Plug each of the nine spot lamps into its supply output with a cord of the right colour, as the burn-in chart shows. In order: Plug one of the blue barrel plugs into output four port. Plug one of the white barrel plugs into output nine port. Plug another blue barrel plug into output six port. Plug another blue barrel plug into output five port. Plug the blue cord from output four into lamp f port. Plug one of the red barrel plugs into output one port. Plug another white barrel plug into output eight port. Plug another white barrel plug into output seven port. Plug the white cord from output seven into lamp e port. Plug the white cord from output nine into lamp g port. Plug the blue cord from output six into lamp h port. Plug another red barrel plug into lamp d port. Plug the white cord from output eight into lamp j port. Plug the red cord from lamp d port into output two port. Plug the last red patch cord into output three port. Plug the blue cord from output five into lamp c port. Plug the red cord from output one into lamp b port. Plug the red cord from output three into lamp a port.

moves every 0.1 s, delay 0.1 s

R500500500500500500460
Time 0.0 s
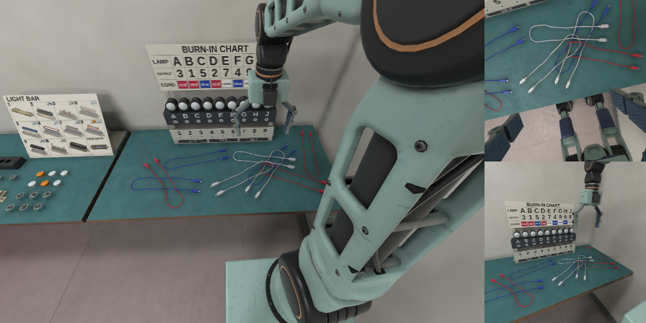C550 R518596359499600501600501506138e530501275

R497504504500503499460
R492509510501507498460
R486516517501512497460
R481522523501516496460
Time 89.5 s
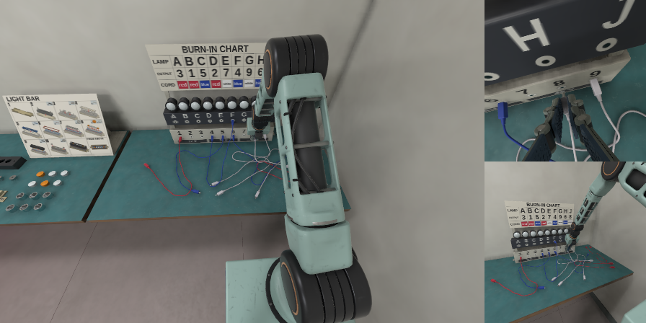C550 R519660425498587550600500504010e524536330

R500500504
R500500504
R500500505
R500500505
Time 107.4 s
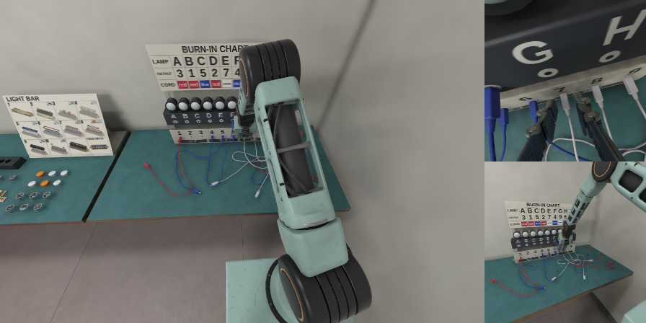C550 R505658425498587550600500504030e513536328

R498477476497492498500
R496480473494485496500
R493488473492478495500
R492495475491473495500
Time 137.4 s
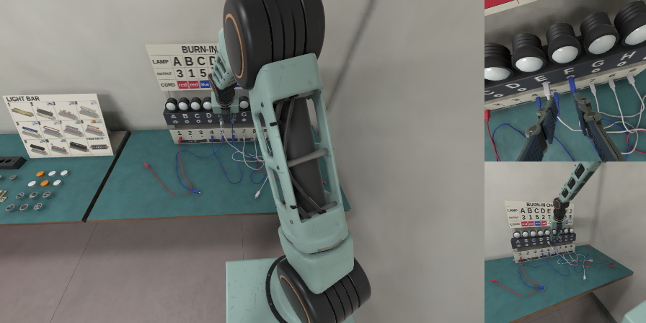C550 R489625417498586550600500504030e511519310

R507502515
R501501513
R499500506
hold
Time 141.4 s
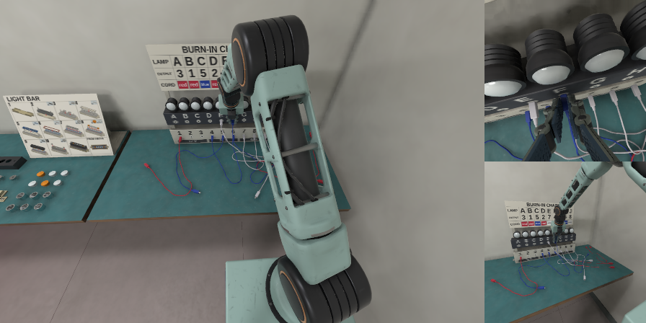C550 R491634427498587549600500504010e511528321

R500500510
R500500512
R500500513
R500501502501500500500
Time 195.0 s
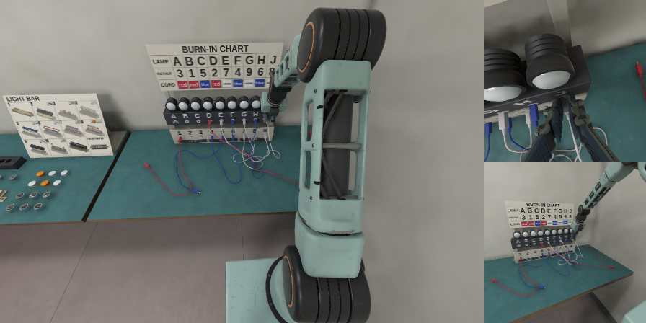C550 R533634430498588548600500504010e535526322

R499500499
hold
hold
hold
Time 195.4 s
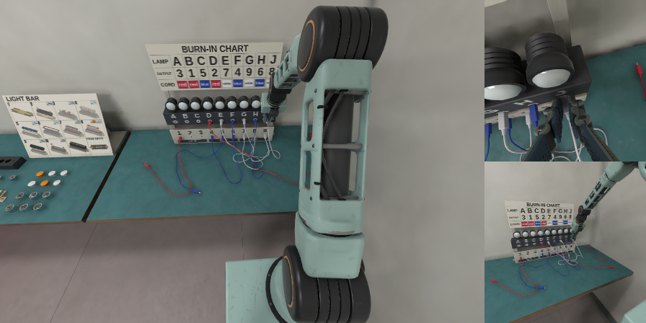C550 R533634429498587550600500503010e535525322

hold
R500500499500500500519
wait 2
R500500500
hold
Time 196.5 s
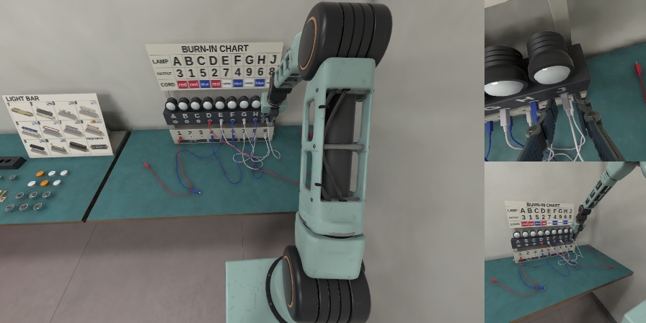C550 R533631426498587550600500503030e535522319

R511484471496510503500
R516494468494517503500
R520504467492523504500
R522510468491526504500
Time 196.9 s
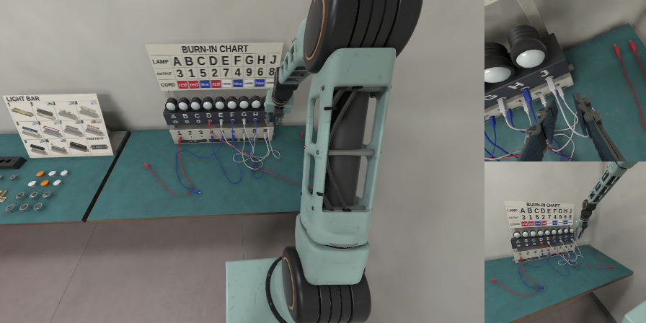C550 R539628413504590543598505480030e532516311

R524513468492527503500
R524513469493527501500
R525513468493528500500
R524513469494528500500
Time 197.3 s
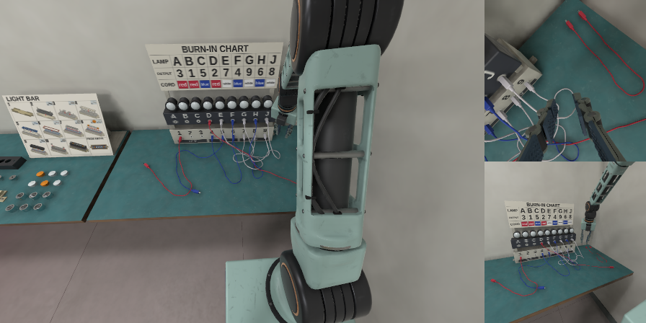C550 R550634399516595529581504442030e526516310

R524514469496528499500
R523513469497528497500
R523513468497528496500
R523512469498528496500
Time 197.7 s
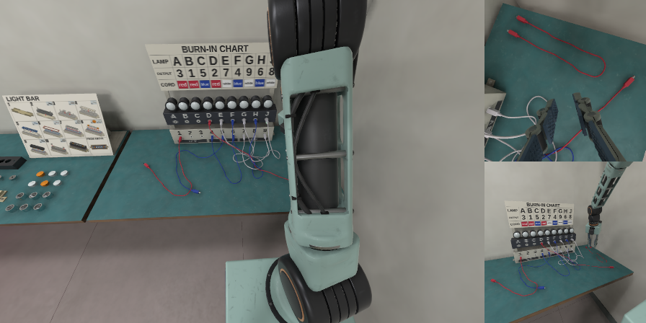C550 R560639386527595515551499414030e519518311

R524513468498528495500
R524513468499528494500
R524513468500528493500
R523512470501526492500
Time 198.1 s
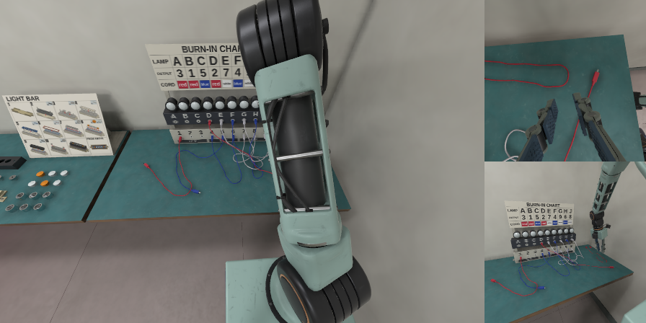C550 R570645372537593500510496401030e512522314

R521512472501524491500
R519515475502521491500
R516519479502518492500
R511523485501512495500
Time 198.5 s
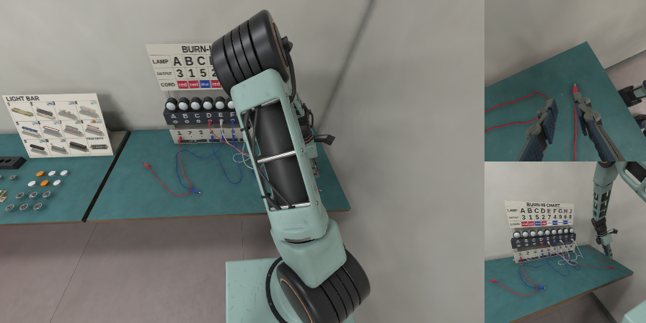C550 R578652361546588489478499402030e504531320

R506525491500507497500
R503521496
R501516499
R499509500
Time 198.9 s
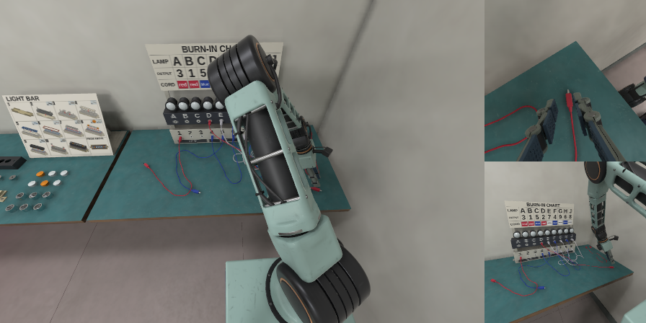C550 R580661358548587486472500404030e502538326

R499503500501500500500
hold
hold
hold
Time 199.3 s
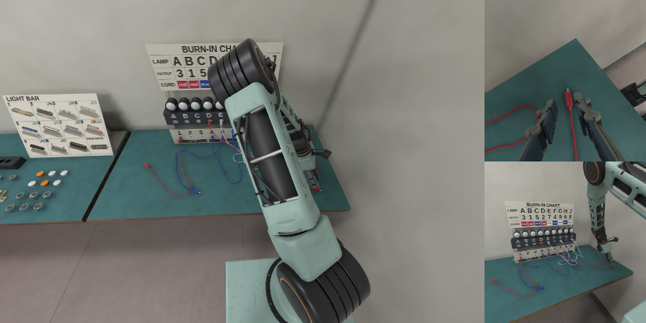C550 R580662359548587487472501404030e502538326

R500502500
R501504500500501500500
R502505499500502500500
R502505499500502500500
R502505499500502500500
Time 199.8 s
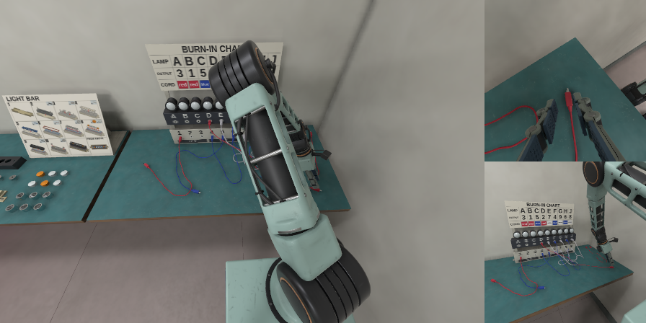C550 R580664358548587486470501405030e502540327

R502505499500503500500
R502505498500503500500
R502505498500503500500
R502505498500503500500
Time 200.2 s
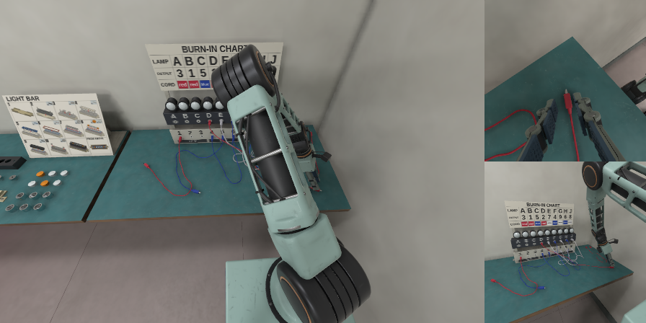C550 R581666358547587484466501406030e503542329

R502505499500503500500
R502504499
R501504499
R501505499
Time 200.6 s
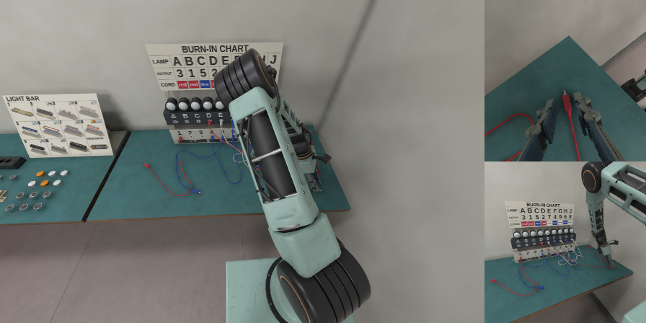C550 R582668357547587482463501407030e504543330

R500505500
R500505501
R500505501
R500504500
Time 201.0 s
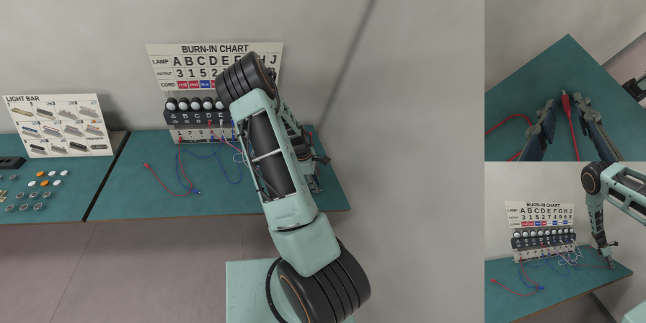C550 R582670357547587482463501407030e504545332

R500503500
R500503500
R500503500
R500503500
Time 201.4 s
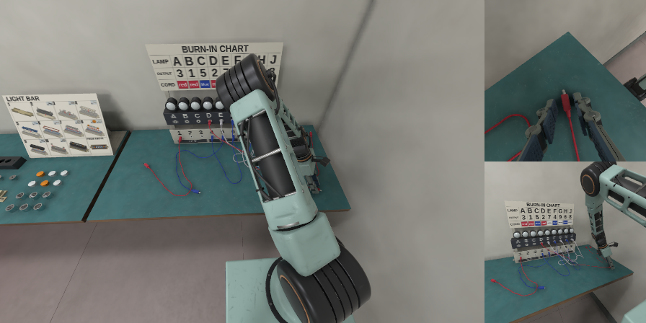C550 R582672357547587482463501407030e504546332

R500500500
hold
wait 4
R500500499
R500499499500500500480
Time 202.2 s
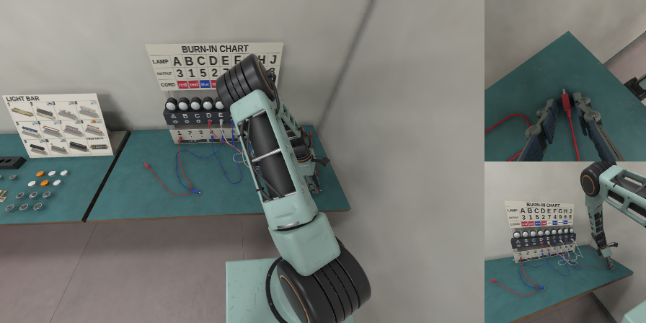C550 R582671357547587482463501407030e504546332

hold
hold
hold
hold
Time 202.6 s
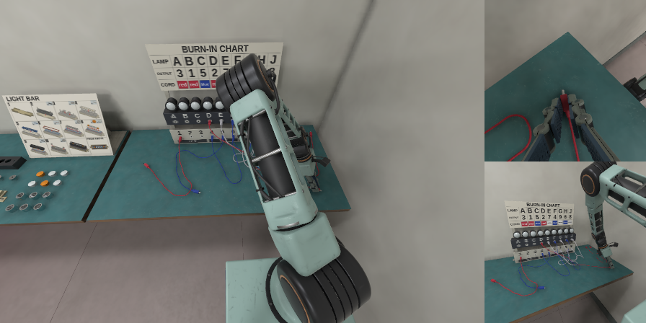C550 R582671357547587482463501407011e504546332

hold
R500491500500500500497
R498480501500500500494
R491471503500497502494
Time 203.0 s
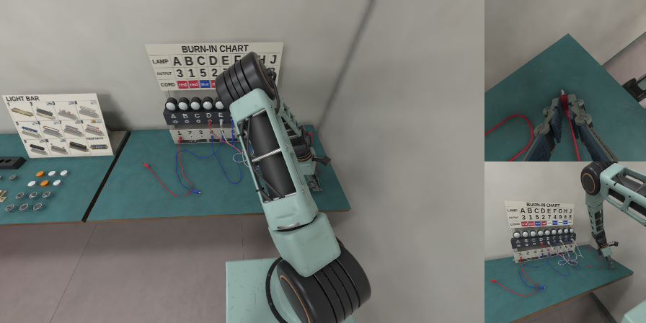C550 R582667357546587482463501407011e503543330

R482467506499493503494
R468468510498488505500
R455471514497484506500
R448475517498481507500
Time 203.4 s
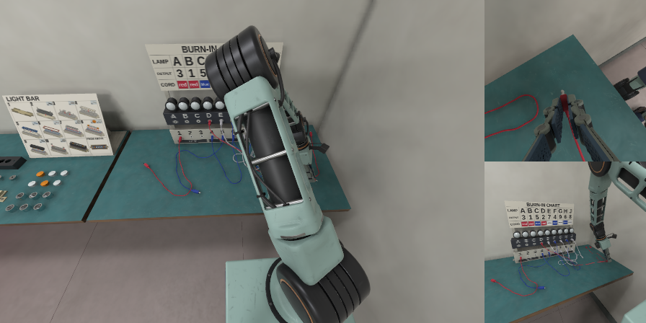C550 R569654361543590488479497402010e501530319

R446477518498480507500
R447478517498480507500
R446478518499479507500
R445478518500479506500
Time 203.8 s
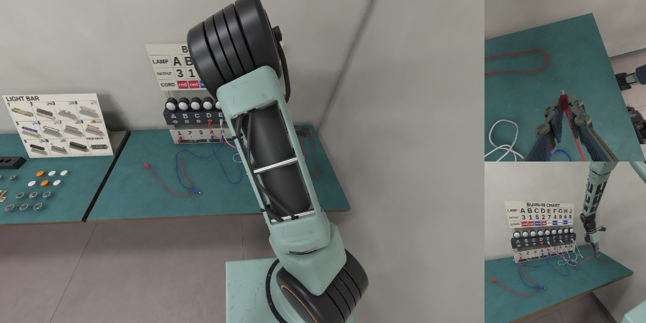C550 R545643369536593499511495401010e501521306

R445478517500479505500
R444478518501478505500
R445479517501478505500
R445484517501478504500
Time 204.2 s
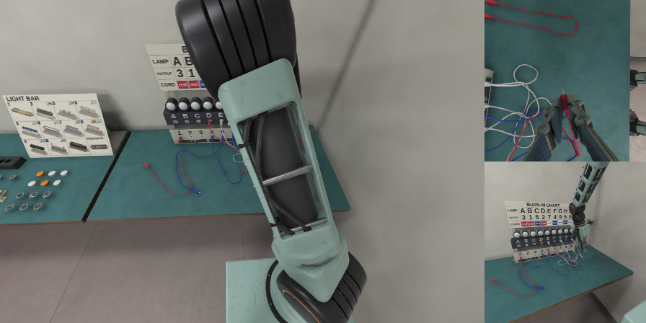C550 R521634376528596511543498410010e501515298

R443490518502477503500
R441497519503477502500
R442504519504477502500
R441509519504476501500
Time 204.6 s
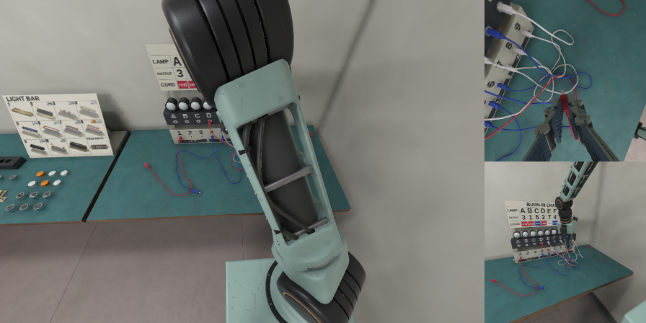C550 R496632384520596522571502429010e498517297

R442512518504477501500
R442513517505477500500
R443513518506477499500
R442513518506477499500
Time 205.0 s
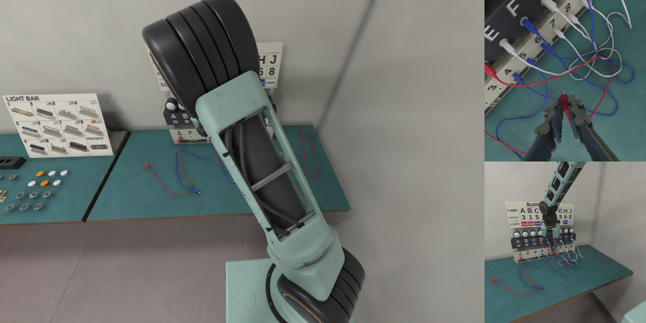C550 R474636391512594532589504454010e492521300

R443513519507478498500
R443513520508478497500
R443513521508478497500
R451512527507482497500
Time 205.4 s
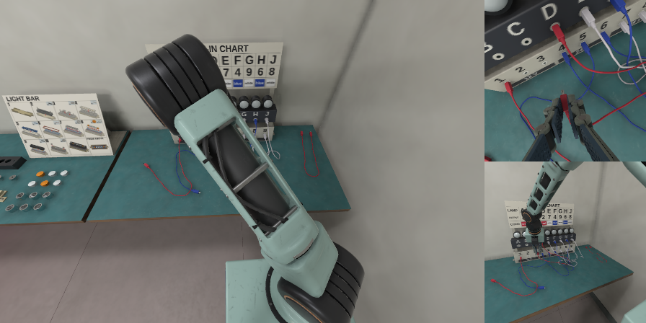C550 R447642401503589545599502490010e480533305

R461513534505486498500
R477516538503491499500
R492519537
R500523525
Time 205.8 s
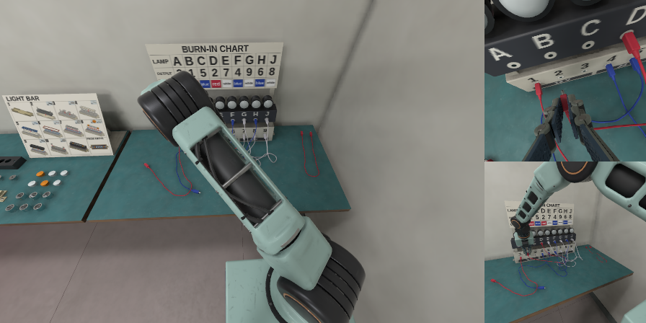C550 R435649415499587549600499504010e477548315

R501526512
R501522504
R502517501
R501509500
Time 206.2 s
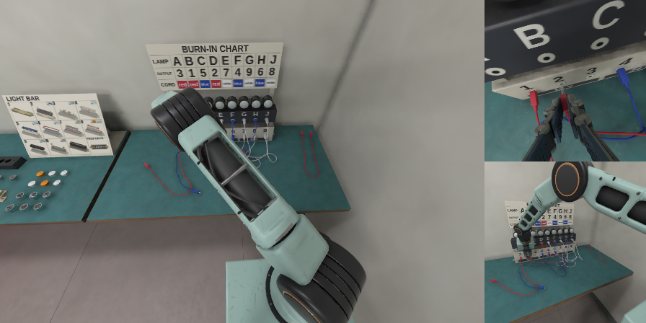C550 R435658419498587550600500504010e475554318

hold
hold
hold
R500501502
R499501504501500500500
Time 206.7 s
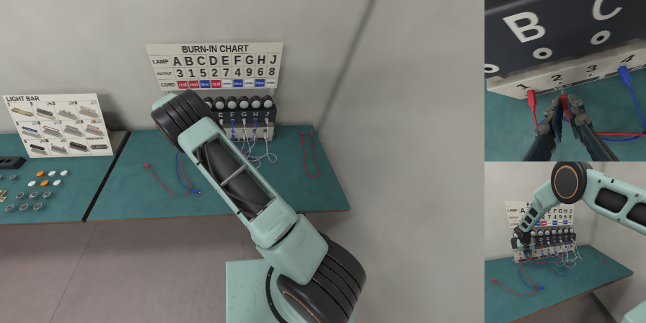C550 R435659419498587550600500504010e475555318

R499501504
R499501504
R500501505
R500500505
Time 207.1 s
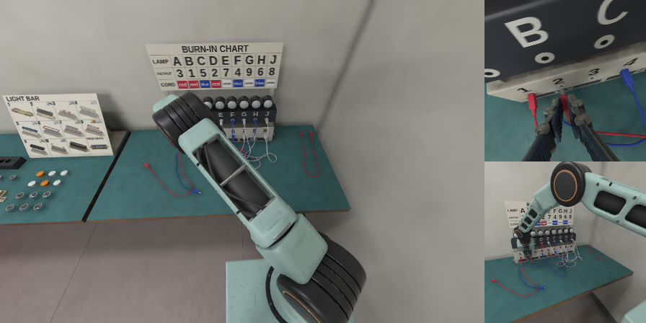C550 R435659421498586550600500504010e475556319

R500499505
R500500505
R500500505
R500500505
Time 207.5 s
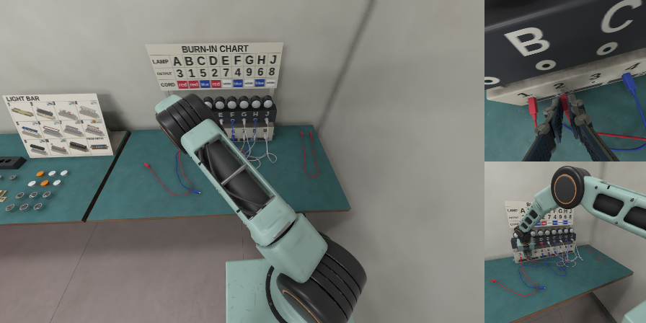C550 R435659423498587550600500504010e476558321

R500500506
R500500507
R499500508
R499500509
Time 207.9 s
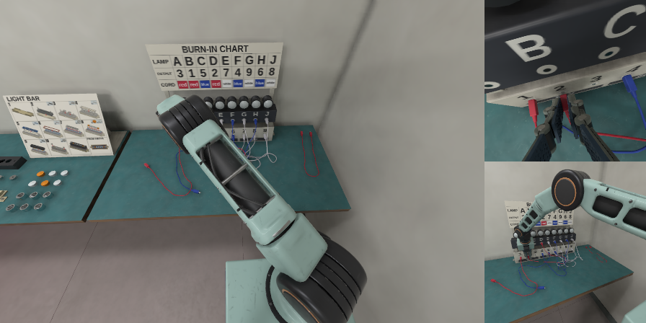C550 R435659424499587549600499504010e476560322

R499500510
R500501511
R500501510
R500500510
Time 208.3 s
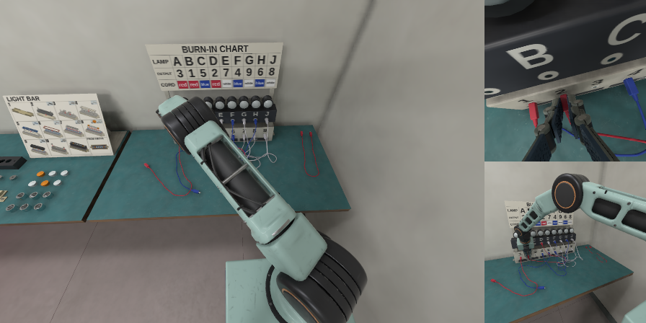C550 R435659425499587549600499504010e476561323

R499500511
R500502501500500500500
R500501501501500501500
hold
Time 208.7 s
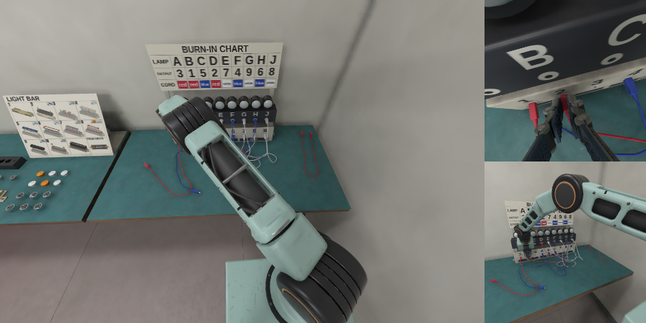C550 R435659425498587549600500503010e476560323

hold
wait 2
R501500500501500500500
R501500499
R501500499501500500500
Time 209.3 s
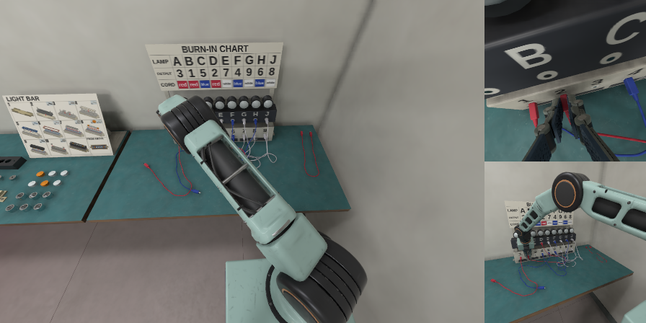C550 R435659424498587550600500504010e476559322

hold
hold
R500500499499500500519
hold
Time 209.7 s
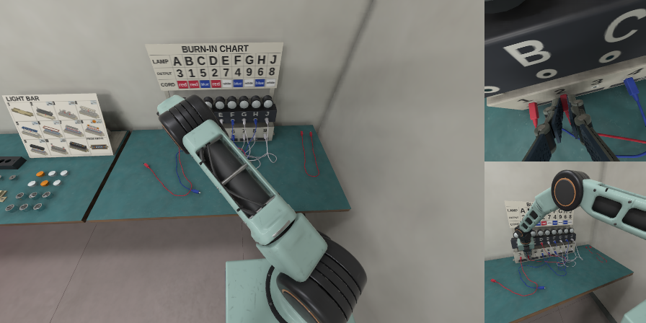C550 R435659424498586551600500504011e476559322

hold
hold
R500498499
R501492494
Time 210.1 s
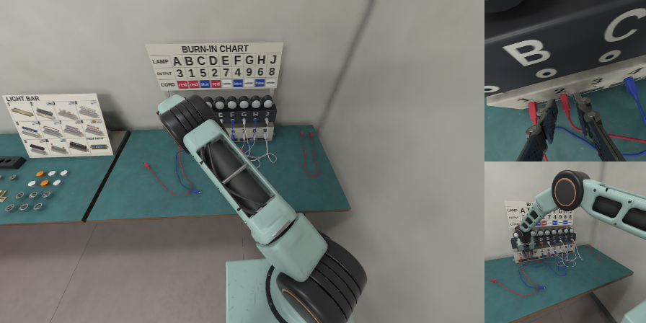C550 R435659424498587550600500504030e476559322

R502485487
R508478479
R515474473
R527474467
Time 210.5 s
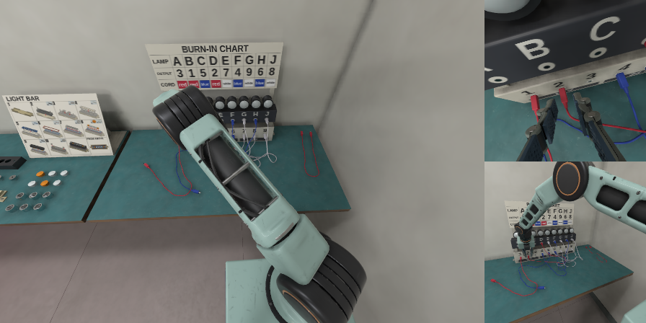C550 R437652417497586550600501504030e478546315

R536477463500501499500
R544479463
R546481463499501499500
R551483467
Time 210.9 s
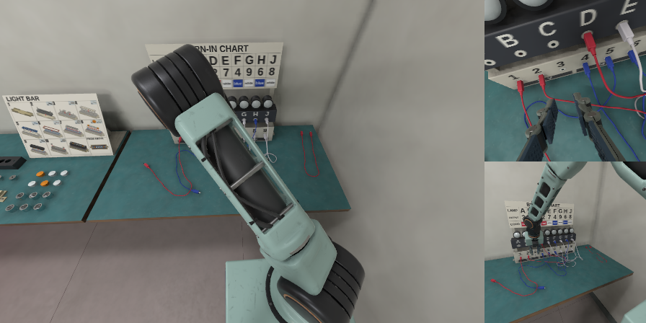C550 R453642402498586551600500503030e485527302

R554486474499502499500
R559491483499503499500
R561495491
R563498498499503500500
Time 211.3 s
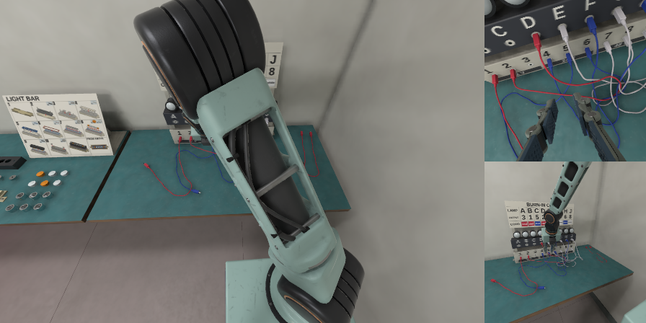C550 R473637392499586551600500501030e494518296

R562500501499503500500
R561501503499503499500
R563500504499503499500
R563500503499503500500
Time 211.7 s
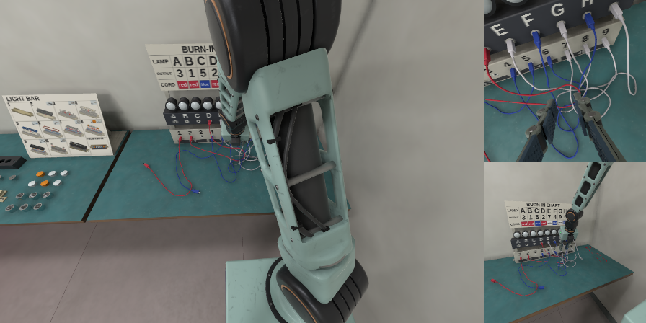C550 R504637392502586550600500497030e513512299

R562500502499503500500
R562500502500503500500
R561500503500503500500
R562500505
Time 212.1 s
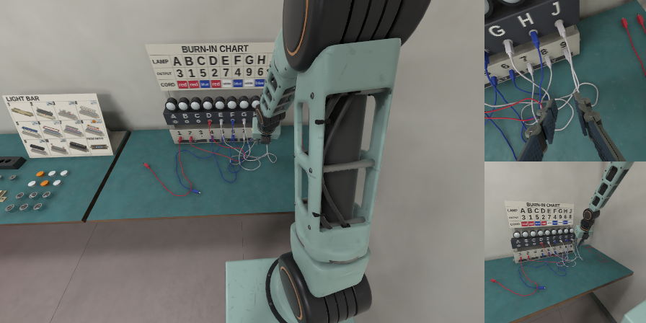C550 R531637393504587550600500493030e531510301

R562501508500502500500
R558505517500503500500
R553508528
R544512539500502500500
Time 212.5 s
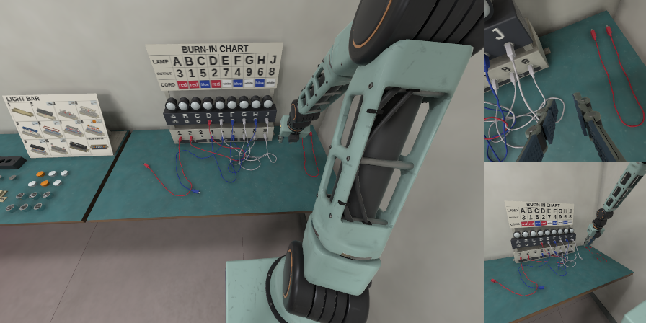C550 R556638399505587549599500490030e550515306

R537513547
R531515551
R530515553
R529515551501501499500
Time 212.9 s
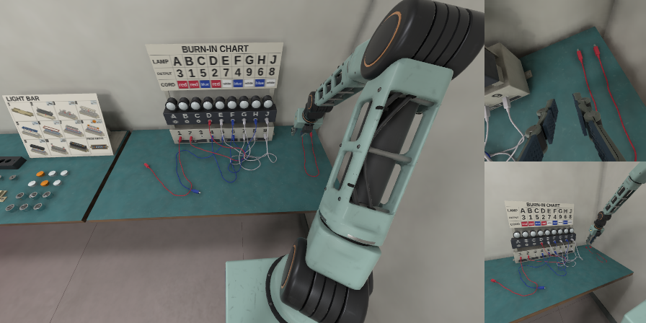C550 R572644419505587549599500488030e561529320

R527515548
R523518542
R519520535
R513523525
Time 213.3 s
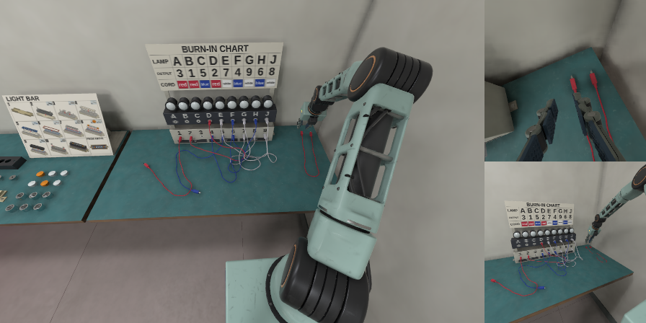C550 R584651438506587548599500488030e567548331

R507525515
R502522506
R500517502
R499509500500501500500
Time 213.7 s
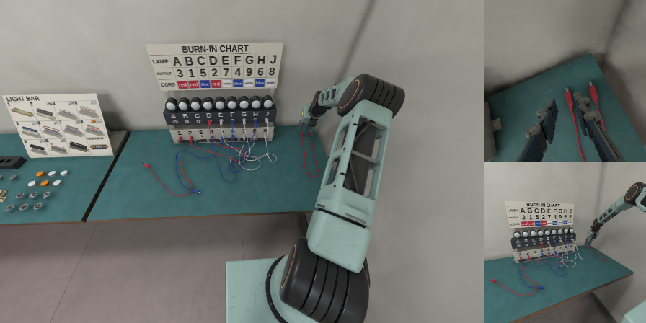C550 R587660444506587549599500488030e568555335

hold
hold
hold
R500501501
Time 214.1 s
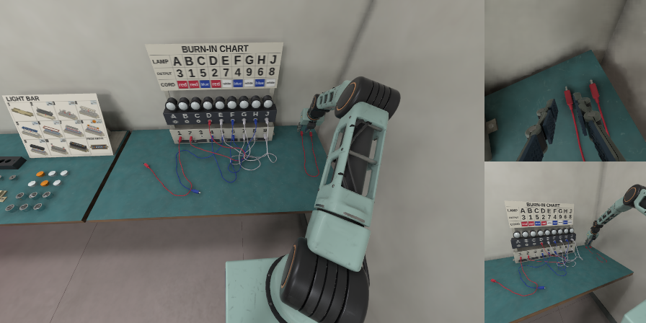C550 R587662444507587549599500487030e568557336

R500502501
R500504501
R501505502
R502505503
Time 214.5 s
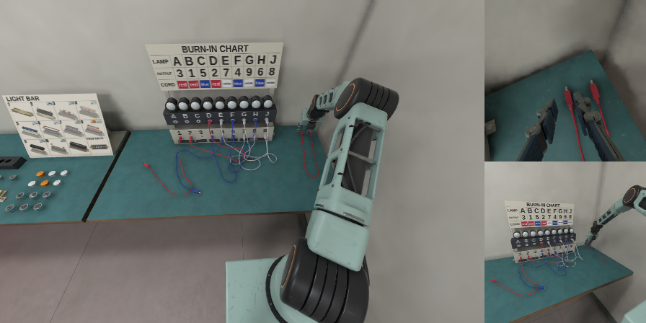C550 R587664444507587549599500487030e568558336

R502505503
R502504503
R502504503
R502504503
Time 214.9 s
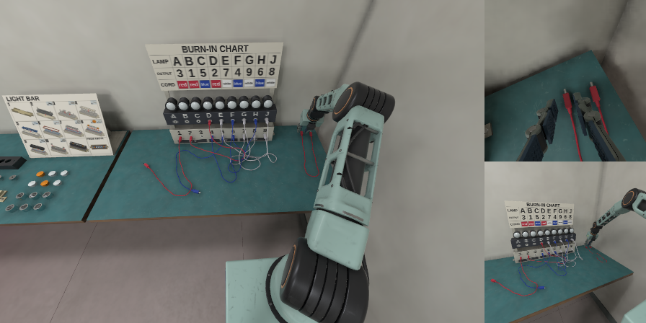C550 R588666446507587549599500487030e569561337

R501505503
R501505503
R501505502
R501504501
